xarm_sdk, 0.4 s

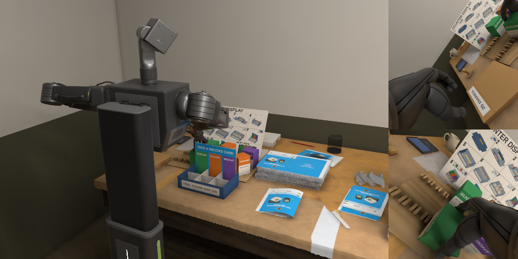R 576 110 898, -14 6 -99, 99 3 -14, 74, tips 13 -5 105, 20 84 106, 5 80 105, -8 34 54, -18 33 48. L 394 458 1042, 19 16 -97, -98 9 -18, 40, tips 13 -13 104, 20 -65 106, 5 -66 105, -9 -34 55, -18 -33 50. Base. Camera -1024 -844 1672, 81 49 -33, 51 -86 -3
right.set_servo_cartesian([575.6, 110.0, 897.7, -172.0, -3.9, 91.5])
right.set_gripper_position(781)
right.move_thumb(12.5, -5.0, 104.9)
right.move_index(19.8, 83.7, 106.0)
right.move_middle(5.4, 79.6, 105.1)
right.move_ring(-8.2, 34.0, 53.6)
right.move_little(-17.8, 33.2, 48.4)
left.set_servo_cartesian([394.3, 458.2, 1042.0, -169.6, 9.8, -93.3])
left.set_gripper_position(417)
left.move_thumb(12.6, -13.2, 104.4)
left.move_index(19.8, -64.9, 105.6)
left.move_middle(5.4, -65.7, 105.3)
left.move_ring(-8.7, -34.1, 55.1)
left.move_little(-18.3, -33.1, 49.8)
base.move(0.0, 0.0, 0.0)

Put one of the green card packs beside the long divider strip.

right.set_servo_cartesian([574.7, 109.9, 915.3, -172.0, -3.9, 91.5])
right.set_gripper_position(610)
right.move_thumb(13.5, 28.6, 106.1)
right.move_index(18.7, 69.1, 108.6)
right.move_middle(4.6, 64.0, 104.4)
right.move_ring(-8.1, 34.0, 50.9)
right.move_little(-17.2, 33.2, 45.6)
left.set_servo_cartesian([394.3, 458.1, 1042.0, -169.7, 9.8, -93.3])
left.set_gripper_position(419)
left.move_thumb(12.8, -13.7, 104.3)
left.move_ring(-8.7, -34.1, 54.4)
left.move_little(-17.9, -33.2, 49.3)
base.move(0.0, 0.1, 0.0)
